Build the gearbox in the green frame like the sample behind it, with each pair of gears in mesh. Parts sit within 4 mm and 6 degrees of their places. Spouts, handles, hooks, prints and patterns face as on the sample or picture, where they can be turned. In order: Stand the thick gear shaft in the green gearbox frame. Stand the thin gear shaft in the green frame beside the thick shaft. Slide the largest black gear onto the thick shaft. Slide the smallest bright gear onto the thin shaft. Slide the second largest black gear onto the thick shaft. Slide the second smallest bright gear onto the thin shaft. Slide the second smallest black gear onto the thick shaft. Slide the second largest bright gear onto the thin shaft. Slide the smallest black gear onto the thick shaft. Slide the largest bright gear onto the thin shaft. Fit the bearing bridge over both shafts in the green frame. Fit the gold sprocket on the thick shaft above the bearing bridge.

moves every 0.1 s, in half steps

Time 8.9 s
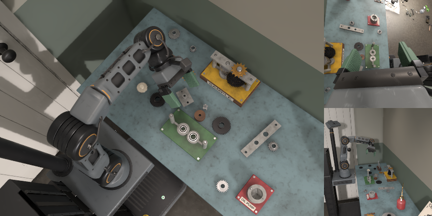C572 R499728325549558435445462425094e429684287

hold
B495500500
B482500500
B466500500
B454500500
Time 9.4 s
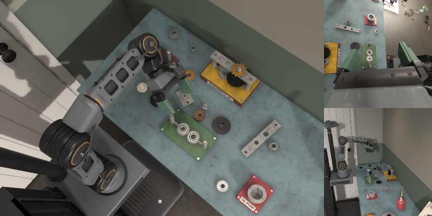C572 R493728318549558435445462425094e425684282

B449500500
B450500500
B459500500
B473500499
hold
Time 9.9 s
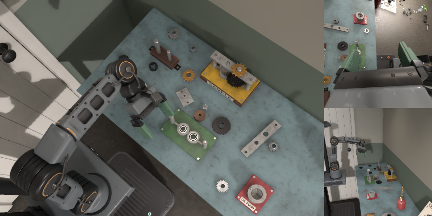C572 R479727302549558435445462425094e410684265

hold
hold
hold
hold
hold
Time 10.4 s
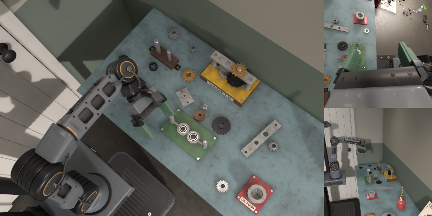C572 R479728302549558435445462425094e410684264

hold
hold
R500502500
R500512500e500512500
R500528500e500530500
R500544500e500542500
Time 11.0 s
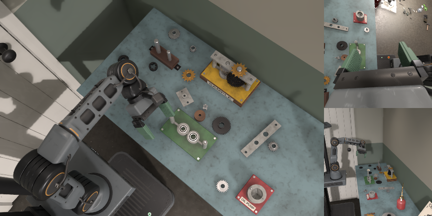C572 R479732302549558435445462425094e410687264

R500552500e502544501
R500552500e501544503
R500546500e500544500
R500540500e500544500
R500530500e499544497
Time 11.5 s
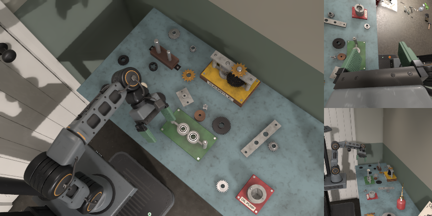C572 R479744302549558435445462425094e410699265

R500514500e499526497
hold
hold
hold
hold
R502502513501492496460
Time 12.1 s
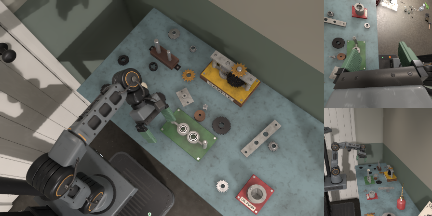C572 R479745302549558435445462425094e410702264

R505504529503482491460
R509504543506474487460
R511502550507470485500
R511502554508466484460
R511500556510466484463
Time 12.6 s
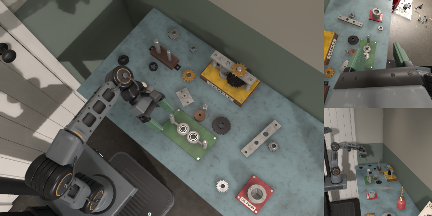C572 R481746313569554451460471413067e409702264

R511498556510466484500
R512498559510466484500
R509498560511466487500
R507496559511464487500
R505496561511464487500
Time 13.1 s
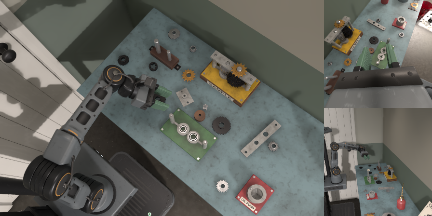C572 R484745328586547480486483402039e408702263

R502496562508464488500
R500496563508464490500
R498496563510464491500
R494496561509462492500
R492498561506462494500
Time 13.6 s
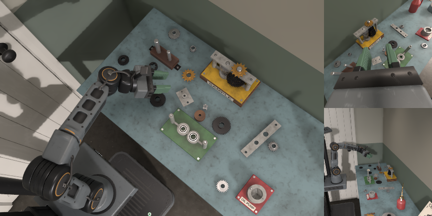C572 R484745345591539513518491402039e407702263

R488500561506462494500
R486502561506462496500
R484504560503462497500
R483506558503462497500
R479510556503462499500
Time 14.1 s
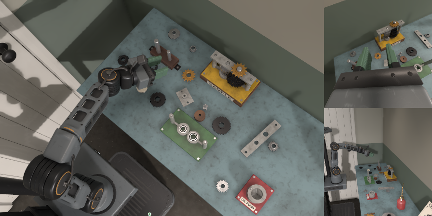C572 R479745361582535545550494414039e408702264

R478514554500462500500
R476516551497462501500
R475520549497462503500
R475524544494462504500
R477528543494462506500
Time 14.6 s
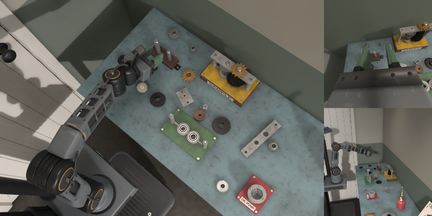C572 R473751374561538569576494436039e409702267

R478532541492464506500
R478536539489464507500
R480538535487464508500
R487542533486466510500
R490544535485468512500
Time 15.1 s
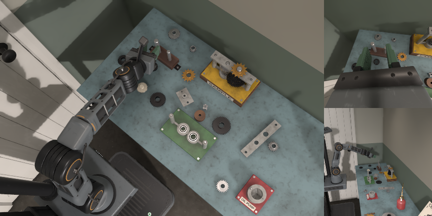C572 R467760384533550580593495464039e414704275

R496546537484468511500
R504544537484472509500
R509538535487478506500
R509524524492486504500
R504512512497492503500
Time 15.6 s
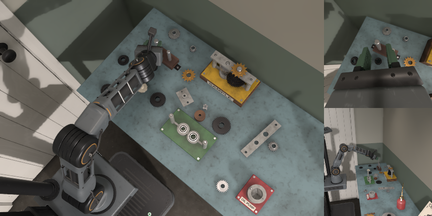C572 R468771393511561578599499486039e422709286

hold
R501500503
hold
hold
hold
R501512504
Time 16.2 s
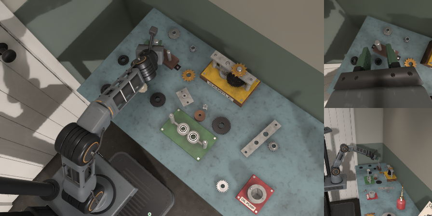C572 R468771393510561578599500487039e423710287

R499528510
R497550520
R497566528
R499574540
R502568545498500499500
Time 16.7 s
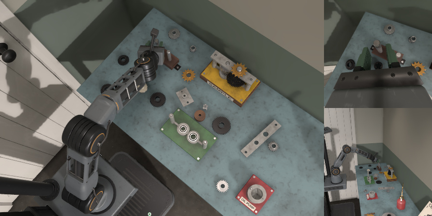C572 R468784400510561578599500487039e426715295

R503550541
R503534535500500500487
R502518524
R502510513
hold
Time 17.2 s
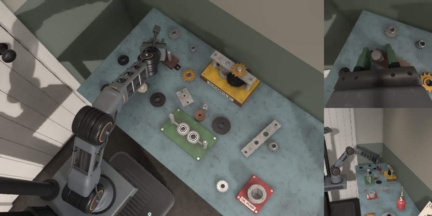C572 R469793408510562578599500487034e429722303

hold
hold
R500500500500500500474
R500500500
hold
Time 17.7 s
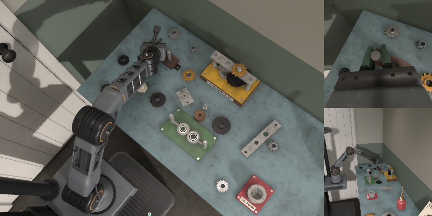C572 R469793408510562578599500487019e429722303

hold
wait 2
R500484500
R500466500
R500440500
R501426496
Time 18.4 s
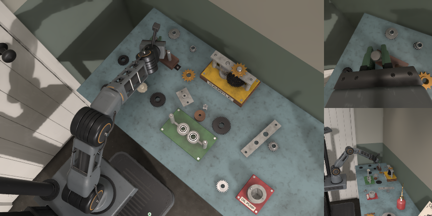C572 R469787408510562578599500487019e428720301

R506428481
R514444458502502501500
R524460430502504501500
R531468407500506500500
R534478393498508499500
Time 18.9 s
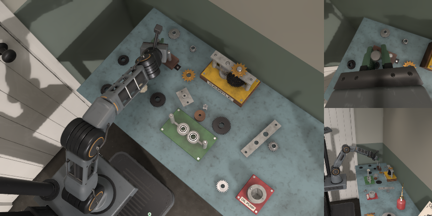C572 R472774397511561578599500485019e425711289

R536484392498508499500
R537490390500508500500
R538492388500506500500
R538494388498506499500
R537498390498508499500
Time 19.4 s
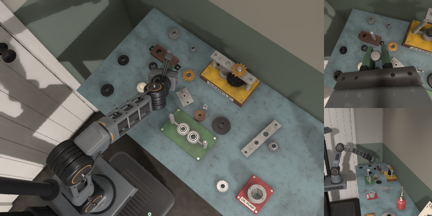C572 R483770365517562577598500478019e420705272

R537502390500508500500
R537504390500506500500
R538508388498506499500
R537514390498508499500
R537518390500508500500
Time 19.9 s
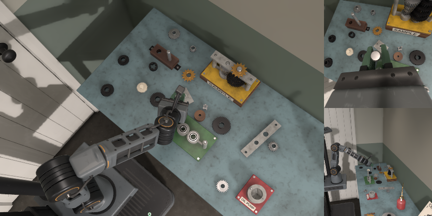C572 R492772336522562576596500472019e415702262

R539522391500508500500
R538524394498506499500
R533526401498506499500
R527524418498506499500
R521522437
